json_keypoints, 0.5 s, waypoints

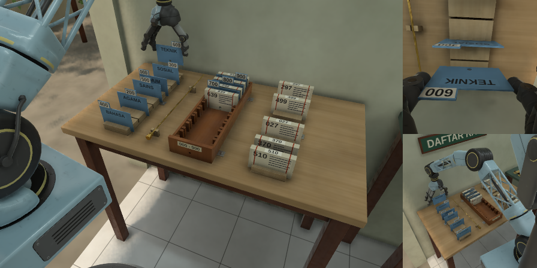R 860 253 142, 1 0 -100, -13 99 0, 122, tips 0 -74 177, 30 106 171, 0 70 178, -30 107 170. Base. Camera -18 -456 613, 65 41 -64, 52 -85 -2
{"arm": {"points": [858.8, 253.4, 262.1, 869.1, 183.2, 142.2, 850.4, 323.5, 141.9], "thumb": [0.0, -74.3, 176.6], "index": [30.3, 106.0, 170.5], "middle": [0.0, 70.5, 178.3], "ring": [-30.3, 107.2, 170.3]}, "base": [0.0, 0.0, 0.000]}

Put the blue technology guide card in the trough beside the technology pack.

{"arm": {"points": [825.1, 169.2, 324.4, 833.5, 107.7, 203.6, 816.5, 233.7, 205.2], "thumb": [0.0, -70.2, 177.4], "index": [30.3, 100.0, 173.5], "middle": [0.0, 62.8, 179.0], "ring": [-30.3, 101.2, 173.0]}, "base": [-0.4, 0.0, 0.000]}
